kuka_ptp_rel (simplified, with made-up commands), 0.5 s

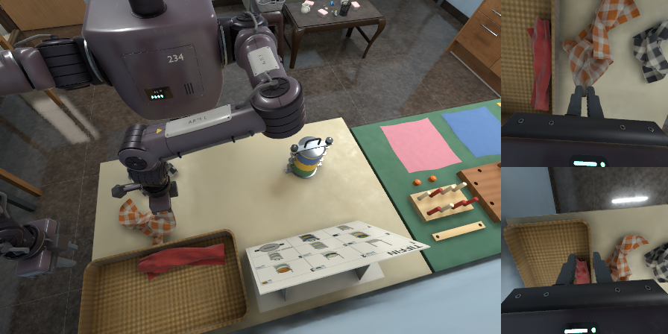R joints 121 63 -125 107 -79 11 -139, 451 -334 212, 0 0 -100, -100 0 0, 28. L joints 100 1 -103 102 -69 5 102, 354 -100 169, 0 -11 -99, -100 0 0, 8. Torso joints 755. Base. Camera 668 77 844, -49 13 -86, 24 97 1

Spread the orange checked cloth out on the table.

R: PTP_REL {A1 0.15, A2 0.03, A3 0.04, A4 -0.03, A5 -0.16, A6 0.12, A7 -0.07}
L: PTP_REL {A1 9.59, A2 11.40, A3 5.80, A4 8.55, A5 0.99, A6 8.91, A7 0.31}
L: GRIP(6.8)
SET_torso({t1 -1.3})
